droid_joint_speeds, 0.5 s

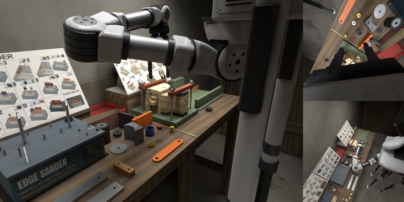R joints -55 98 68 137 69 99 133, 532 -78 1074, 1 0 -100, 62 78 1, 60. Torso joints 687. Base. Camera 19 550 1248, 63 -71 -33, -75 -66 -2

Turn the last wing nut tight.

done
